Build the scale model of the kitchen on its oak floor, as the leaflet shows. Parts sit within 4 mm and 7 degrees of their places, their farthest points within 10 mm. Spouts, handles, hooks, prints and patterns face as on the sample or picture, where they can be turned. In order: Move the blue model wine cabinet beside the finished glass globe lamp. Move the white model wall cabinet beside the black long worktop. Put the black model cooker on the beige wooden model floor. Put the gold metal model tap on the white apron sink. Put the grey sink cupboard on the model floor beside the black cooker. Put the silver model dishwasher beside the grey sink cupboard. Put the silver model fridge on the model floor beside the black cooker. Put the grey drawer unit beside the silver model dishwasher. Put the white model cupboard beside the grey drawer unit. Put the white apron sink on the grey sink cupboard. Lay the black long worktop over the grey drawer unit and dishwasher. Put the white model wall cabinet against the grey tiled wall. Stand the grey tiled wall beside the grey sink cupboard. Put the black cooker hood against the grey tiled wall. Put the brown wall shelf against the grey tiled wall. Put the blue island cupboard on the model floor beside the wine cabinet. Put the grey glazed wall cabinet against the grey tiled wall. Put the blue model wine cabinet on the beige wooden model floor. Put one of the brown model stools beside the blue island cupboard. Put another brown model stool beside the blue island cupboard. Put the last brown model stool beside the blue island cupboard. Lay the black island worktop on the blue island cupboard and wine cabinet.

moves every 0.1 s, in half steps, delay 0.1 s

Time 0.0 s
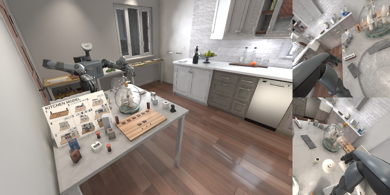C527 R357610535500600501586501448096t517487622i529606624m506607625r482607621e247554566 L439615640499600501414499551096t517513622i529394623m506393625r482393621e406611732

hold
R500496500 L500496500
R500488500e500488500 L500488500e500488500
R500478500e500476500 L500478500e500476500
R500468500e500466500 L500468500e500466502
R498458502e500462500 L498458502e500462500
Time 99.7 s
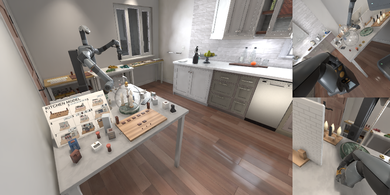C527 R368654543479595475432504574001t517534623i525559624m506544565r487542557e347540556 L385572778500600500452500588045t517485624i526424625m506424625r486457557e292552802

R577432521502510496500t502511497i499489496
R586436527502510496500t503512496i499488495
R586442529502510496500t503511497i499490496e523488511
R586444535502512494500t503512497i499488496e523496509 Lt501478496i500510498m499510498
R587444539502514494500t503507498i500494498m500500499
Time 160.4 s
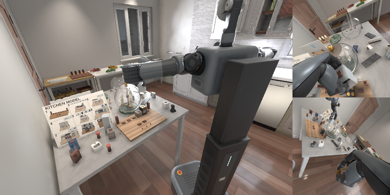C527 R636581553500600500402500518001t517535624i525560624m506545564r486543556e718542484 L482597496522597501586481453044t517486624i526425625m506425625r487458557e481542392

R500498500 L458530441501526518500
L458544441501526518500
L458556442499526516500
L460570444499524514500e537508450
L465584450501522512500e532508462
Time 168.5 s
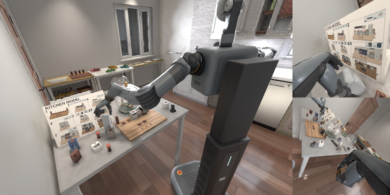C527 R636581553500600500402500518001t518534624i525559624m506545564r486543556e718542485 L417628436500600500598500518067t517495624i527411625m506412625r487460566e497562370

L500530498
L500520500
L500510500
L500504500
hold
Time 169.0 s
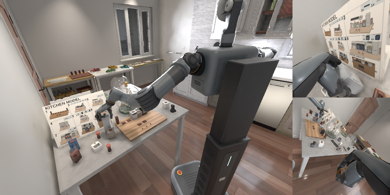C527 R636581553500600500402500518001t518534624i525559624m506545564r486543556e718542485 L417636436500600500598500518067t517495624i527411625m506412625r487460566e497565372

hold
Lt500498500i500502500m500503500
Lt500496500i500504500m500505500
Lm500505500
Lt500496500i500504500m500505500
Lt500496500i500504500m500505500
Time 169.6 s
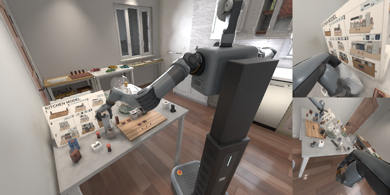C527 R636581553500600500402500518001t518534624i525559624m506545564r486543556e718542485 L417636436500600500598500518060t517492624i527415625m506416625r487460566e497565372

Lt500496500i500504500m500505500
Lt499496500i500505500m500506500
Lt499501500i500505500m500506500
Lt500502500i500505500m500506500
Li500505500m500500499
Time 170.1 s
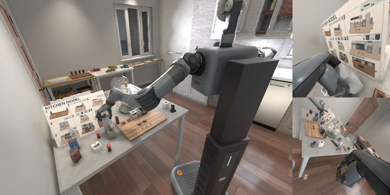C527 R636581553500600500402500518001t518534624i525559624m506545564r486543556e718542485 L417636436500600500598500518049t517488624i526421625m506423625r487460566e497565372

Li499506500
Li499506500
Lt500494500i500503500m500504500
Lt501480498i499507498m500510498r500500498
Lt502469494i499512496m500514496r500500497
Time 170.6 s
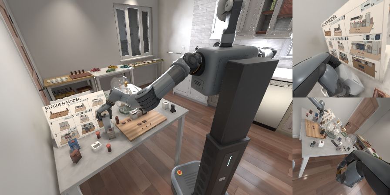C527 R636581553500600500402500518001t518534624i525559624m506545564r486543556e718542485 L417636436500600500598500518048t517491624i526427625m506424624r487460566e497565372

Lt503467493i499515496m500514496
Ri499494498 Lt503467492i499518496m500516495r500500497
Lr500500497
Lr500500497
Lr500500497
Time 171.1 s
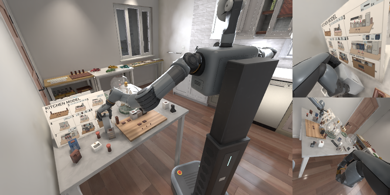C527 R636581553500600500402500518001t518534624i525559624m506545564r486543556e718542485 L417636436500600500598500518044t517487624i526427625m506427624r487460562e497565372

hold
L500496500r500499497
L502476500
L502452500
L504428502500502500500r500499499
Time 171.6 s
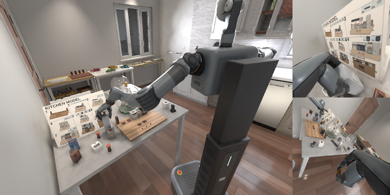C527 R636581553500600500402500518001t518534624i525559624m506545564r486543556e718542485 L417633436500600500598500518044t517487623i526427625m506427624r487459558e497564371

L506410504500504500500e499464482
L512398507500508500500e501460480
L519394513500514500500e505470482
L525396520500524500500e511496485
L531402522500530498500e513510489
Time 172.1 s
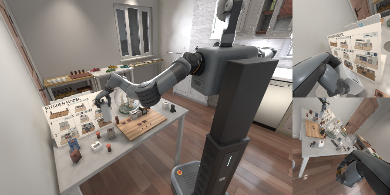C527 R636581553500600500402500518001t518534624i525559624m506545564r486543556e718542485 L420607438500600501600500509044t517487623i526427625m506427624r487458557e498556366

L538414524500532500500e514518493
L540428526498536500500e512514493
L542444525498538500500
L542454527500536500500
L542462527500536500500
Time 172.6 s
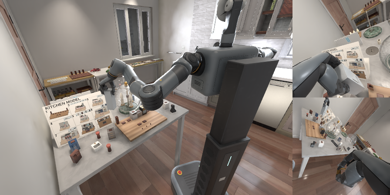C527 R636581553500600500402500518001t518534624i525559624m506545564r486543556e718542485 L430587446500600500597500476044t517487623i526427625m506427624r487458557e501559364

L540468528500536500500
L540472528500538498500e502518506
L540476528500538498500e502526508
L540480528500536500500e500514506
L542484527500536500500
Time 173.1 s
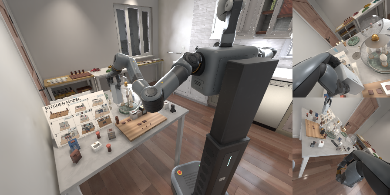C527 R636581553500600500402500518001t518534624i525559624m506545564r486543556e718542485 L441580453500600500583500444044t517487623i526427625m506427624r487458557e502561364

L542484527500536500500
L542486527500536500500
L540490528500536500500
L540492528500538500500
L540492528500538500500
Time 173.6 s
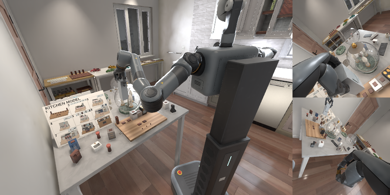C527 R636581553500600500402500518001t518534624i525559624m506545564r486543556e718542485 L452577461500600500558500419044t517487623i526427625m506427624r487458557e501562365

L540494528500536498500
L540496528500536498500
L540498528500536500500
L540498528500536500500
L542500527500536500500
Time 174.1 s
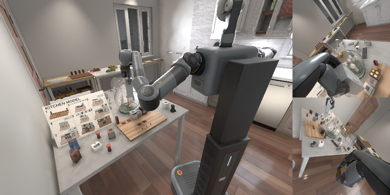C527 R636581553500600500402500518001t518534624i525559624m506545564r486543556e718542485 L463576469500600499526499403044t517487623i526427625m506427624r487458557e499562368

L542502527500538500500e485492513
L540502528500538500500
L540504526500536498500
L540508528500536498500
L540510528500536500500
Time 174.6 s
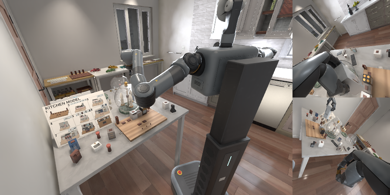C527 R636581553500600500402500518001t518534624i525559624m506545564r486543556e718542485 L473577476500600499494499400044t517487623i526427625m506427624r487458557e494560373

L540510528500536500500
Rt501507498 L540514528500536500500
L540516528500536500500
L542520527500536500500
L542526527500536500500
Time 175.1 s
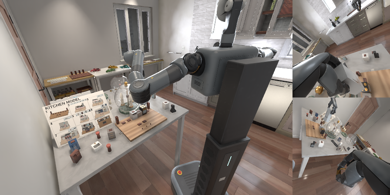C527 R636581553500600500402500518001t517534624i525559624m506545564r486543556e718542485 L485582484500600499457499410044t517487623i526427625m506427624r487458557e489559380

L540534528500538500500
L538542528500536500500
L538560526500534498500e484490533
L534578524500532500500
L523594517502522500500
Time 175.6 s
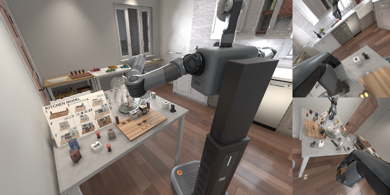C527 R636581553500600500402500518001t517534624i525559624m506545564r486543556e718542485 L496595492500600498429499430044t517487623i526427625m506427624r487458557e484556389

L512600507502510500500
L504594502500504500500
L500580500
L500560498t504467493r500499500
L500542498
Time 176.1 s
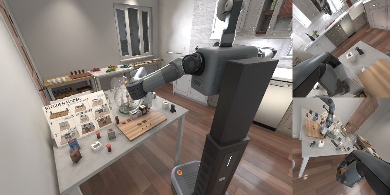C527 R636581553500600500402500518001t517534624i525559624m506545564r486543556e718542485 L498620493500600498423499436044t517487623i526427625m506427624r487458557e484561393

L502526500
L500514500
L500506500
L502502500
hold
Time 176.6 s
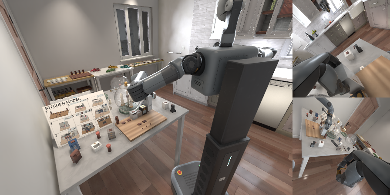C527 R636581553500600500402500518001t517534624i525559624m506545564r486543556e718542485 L498626493500600498423499436044t517487624i526427625m506427624r486457557e485564394

hold
hold
L492500501500502500500
L488502503500502498500
L488502503500502498500
L492502502
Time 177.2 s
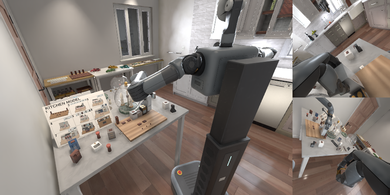C527 R636581553500600500402500518001t517534624i525559624m506545564r486543556e718542485 L497626494501600499422499437044t517487624i526427625m506427624r486457557e485565395

L496504500
L500506498
L502514498
L500520500
L500518500
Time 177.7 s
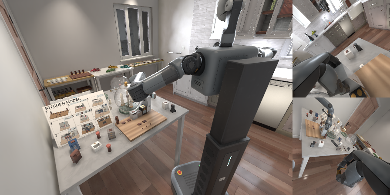C527 R636581553500600500402500518001t517534624i525559624m506545564r486543556e718542485 L496628494501600498422500437044t517487624i526427625m506427624r486457557e485566395

L500512500
L500506500
L500504500
hold
hold
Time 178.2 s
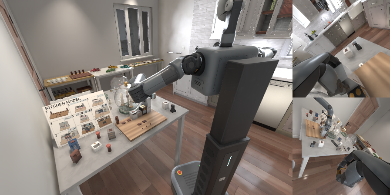C527 R636581553500600500402500518001t517534624i525559624m506545564r486543556e718542485 L496631494501600499422500437044t517488624i526427625m506427624r486457557e485567396

hold
Lt501483498i499509498m500508498
L502506500t499500500i500501500m500501500
Lt500501500i500499500m500499500
Lt500501500i500498500m500498500
L500504498t501500500i500497500m500497500
Lt501501500i500497500m500497500
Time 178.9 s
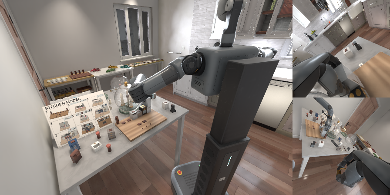C527 R636581553500600500402500518001t517534624i525559624m506545564r486543556e718542485 L496632494501600499422500437048t516491624i526426625m506426624r486457557e485568396

Lt501505500i501490500m500491500r500501504
Lt500508500i501487500m500487500r500501505
Lt500505500r500502508
Lt499501500r500500506
Lr500501506
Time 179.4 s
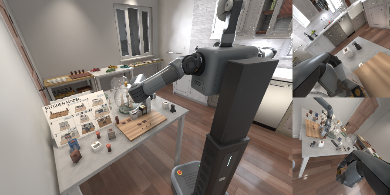C527 R636581553500600500402500518001t517534624i525559624m506545564r486543556e718542485 L496632494501600499422500437068t517497624i527413625m506413624r487459562e485568396

Lt500499500r500501504
L500486500t500499500r500501501
L500462500e492478497
L496440496500498500500
L489428489500496500500
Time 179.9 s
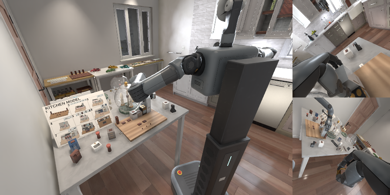C527 R636581553500600500402500518001t517534624i525559624m506545564r486543556e718542485 L496630494501600499422500437068t517496624i527411625m506411624r487460568e485565395

L472436470500490500500
L451456447500482500500
L433476430500478500500
L425490425500474500500
L423500425500474500500
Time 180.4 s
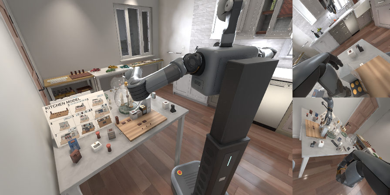C527 R636581553500600500402500518001t517534624i525559624m506545564r486543556e718542485 L486614484500600499431500428068t517496624i527411625m506411624r487460567e487559383

L425504425498474500500
L427508426498474502500e533502454
R502500500 L425510429500474502500e530498460
L425512429500474500500
L427514426498474500500
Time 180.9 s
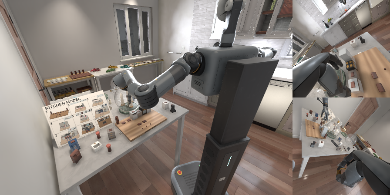C527 R636581553500600500402500518001t517534624i525559624m506545564r486543556e718542484 L466615463500600500451500413068t517496624i527411625m506411624r487460567e497560369

L427516428498474502500
L427518428500474502500
R498500502 L427520426500474500500e511502489
L427522426500476500500e508500494
R500500500 L427526428500476502500e504506500
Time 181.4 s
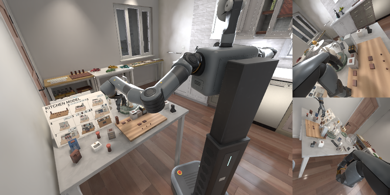C527 R636581553500600500402500518001t517534624i525559624m506545564r486543556e718542485 L446620443501600500474500403068t517496624i527411625m506411624r487460567e503562364

L431534430500476502500e500510504
L436540434500476500500
L442548443500478500500
L455552457498484502500
L472548474498490502500
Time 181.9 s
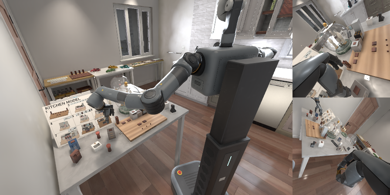C527 R636581553500600500402500518001t517534624i525559624m506545564r486543556e718542485 L428630425501600501496501400068t517496624i527411625m506411624r487460567e502565366

L487536489
R502500500 L496522496
L500510498
L502506500
L500502498
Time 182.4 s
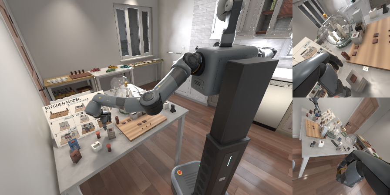C527 R636581553500600500402500518001t517534624i525559624m506545564r486543556e718542484 L424638421500600500500500400068t517496624i527411625m506411624r487460567e501569369

hold
R498500500 L500500500
hold
hold
hold
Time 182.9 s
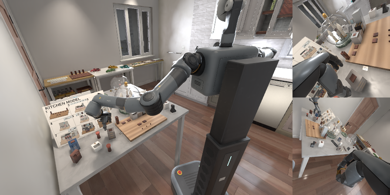C527 R636581553500600500402500518001t517534624i525559624m506545564r486543556e718542485 L424639421500600500500500400068t517496624i527411625m506411624r487460567e501569369

L504500500500492500500
L506502500500484500500
L508504499500480500500
L510506499502476500500
L510510499502474500500
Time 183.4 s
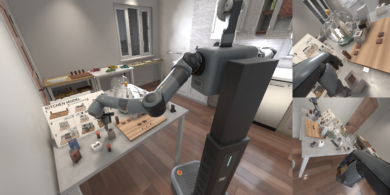C527 R636581553500600500402500518001t517534624i525559624m506545564r486543556e718542485 L425640421500600500513500401068t517496624i527411625m506411624r487460567e504569367

L510512499500474500500e521496479
L510518497500476500500
L508526498500478500500
L506538500500484500500
L502546500500492500500
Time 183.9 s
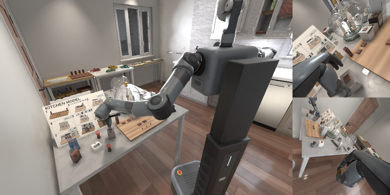C527 R636581553500600500402500518001t517534624i525559624m506545564r486543556e718542485 L428645420500600500535500406068t517496624i527411625m506411624r487460567e510570362

R502500500 L500544502
L500532502
R500500500t503507498 L500518500
L500508496
R500500500
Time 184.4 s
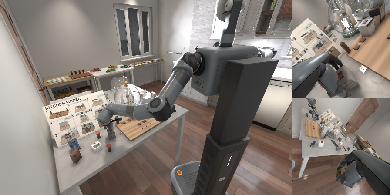C527 R636581553500600500402500518001t518534624i525560624m506545564r486543556e718542484 L428654421500600500537500407068t517496624i527411625m506411624r487460567e510574365

L500500500
hold
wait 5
L500500502
hold
hold
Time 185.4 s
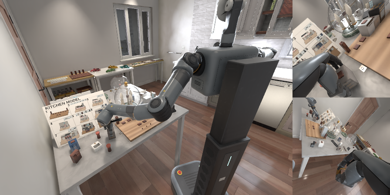C527 R636581553500600500402500518001t518534624i525560624m506545564r486543556e718542485 L428654421500600500537500407068t517496624i527411625m506411624r487460567e510574365

hold
Rt500507498 Lt500495500i500504500m500505500
hold
Li500505500m500505500
Lt500496500i500505500m500505500
Lt500496500i500505500m500505500
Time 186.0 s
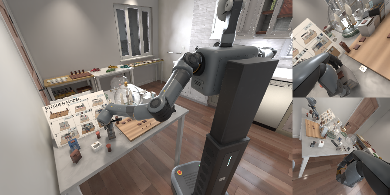C527 R636581553500600500402500518001t517535623i525560624m506545564r486543556e718542485 L428654421500600500537500407059t517492624i527415625m506416624r487460567e510574365

Lt500496500i500505500m500505500
Lt500501500i500505500m500505500
Li500505500m500505500
Li500505500m500505500
Li499505500m500505500
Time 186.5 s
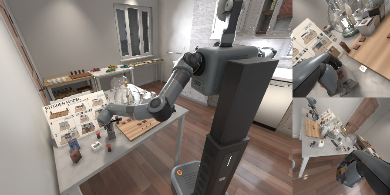C527 R636581553500600500402500518001t517535623i525560624m506545564r486543556e718542485 L428654421500600500537500407050t517490624i526423625m506424624r487460567e510574365

Li499506500m500499500
Lt500498500i500501500m500500499
Lt501489499i500503499m500504499r500500498
Rt503507498 Lt501480498i500506498m500508498r500500497
Lt501477497i499510498m500510498r500500497
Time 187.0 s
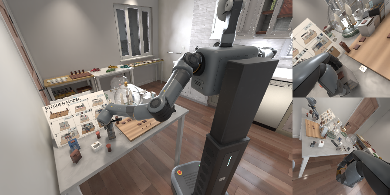C527 R636581553500600500402500518001t517535623i525560624m506545564r486543556e718542485 L428654421500600500537500407046t517489623i526427625m506427624r487460566e510574365

Lr500500497
Lt502477497i499512498m500511497r500500497
Lr500500497
Lr500500497
hold
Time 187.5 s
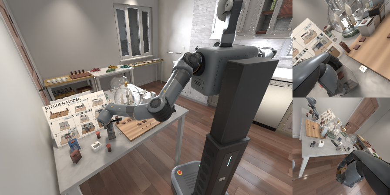C527 R636581553500600500402500518001t518535623i525560624m506545564r486543556e718542485 L428654421500600500537500407044t516488624i526427625m506427624r487460561e510574365

Lr500499497
L500488500
L502466502
L499446510500498500500r500499498
L493430518
L488424535500496500500
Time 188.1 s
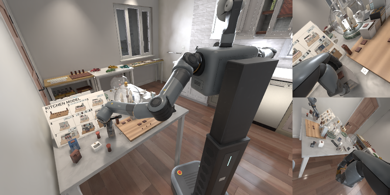C527 R636581553500600500402500518001t518535623i525560624m506545564r486543556e718542485 L428648422500600500537500407044t516488624i526427625m506427624r487459557e510572363

L482428557500494500500e472470506
R500500500 L481438575500492500500e465474516
L485450585500490500500
L500462588500486500500
Rt501506498 L520470591502484500500
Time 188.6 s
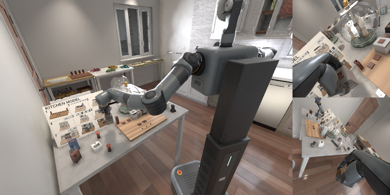C527 R636581553500600500402500518001t518535623i525560624m506545564r486543556e718542484 L423630437500600499543499410044t516488624i526427625m506427624r487458556e503565365

L541476582502484500500
L560484568500484502500
L577494553500484502500
L589500539500484500500
L588514523500488498500
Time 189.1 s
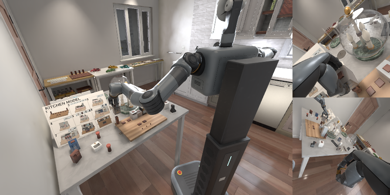C527 R636581553500600500402500518001t517534623i525560624m506545564r486543556e718542484 L435625458499600499557500418044t516488624i526427625m506427624r487458556e503567367

R500500500 L579536511500490500500
L556554504500494500500
L524566500
L504564500
L498550500
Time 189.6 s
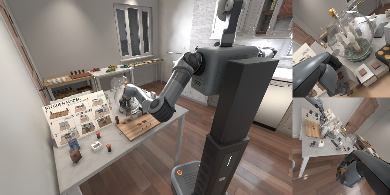C527 R636581553500600500402500518001t517534623i525560624m506545564r486543556e718542485 L453633462499600499563500422044t516488624i526427625m506427624r487458556e512577365

L498532500
L500518500
L502508500
L502504498
L500502500
